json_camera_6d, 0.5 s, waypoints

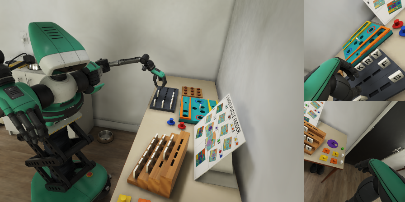R -354 80 607, -7 87 49, 86 30 -42, 96, tips 15 -12 123, 21 106 124, 4 106 125, -13 107 122, -28 104 102. L 55 -108 1488, 2 84 55, -98 -9 18, 20, tips 15 -30 124, 24 -64 126, 6 -64 125, -10 -40 66, -22 -39 59. Base. Camera 755, 7 -87 -48
{"right": {"position": [-0.354, 0.080, 0.607], "rotation": [0.513, -0.386, 0.767, 0.856, 0.303, -0.419], "gripper": 0.096, "thumb": [0.015, -0.012, 0.123], "index": [0.021, 0.106, 0.124], "middle": [0.004, 0.106, 0.125], "ring": [-0.013, 0.107, 0.122], "little": [-0.028, 0.104, 0.102]}, "left": {"position": [0.055, -0.108, 1.488], "rotation": [-0.197, 0.541, -0.818, -0.980, -0.089, 0.177], "gripper": 0.020, "thumb": [0.015, -0.030, 0.124], "index": [0.024, -0.064, 0.126], "middle": [0.006, -0.064, 0.125], "ring": [-0.010, -0.040, 0.066], "little": [-0.022, -0.039, 0.059]}, "base": [0.000, 0.000, 0.000]}

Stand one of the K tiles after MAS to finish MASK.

{"right": {"position": [-0.353, 0.080, 0.607], "rotation": [0.513, -0.386, 0.767, 0.856, 0.304, -0.419], "gripper": 0.096, "thumb": [0.015, -0.012, 0.123], "index": [0.021, 0.106, 0.124], "middle": [0.004, 0.106, 0.125], "ring": [-0.013, 0.107, 0.122], "little": [-0.028, 0.104, 0.102]}, "left": {"position": [0.052, -0.098, 1.560], "rotation": [-0.196, 0.544, -0.816, -0.980, -0.090, 0.175], "gripper": 0.020, "thumb": [0.015, -0.030, 0.124], "index": [0.024, -0.065, 0.126], "middle": [0.006, -0.064, 0.125], "ring": [-0.010, -0.040, 0.066], "little": [-0.021, -0.040, 0.059]}, "base": [0.000, 0.000, 0.001]}
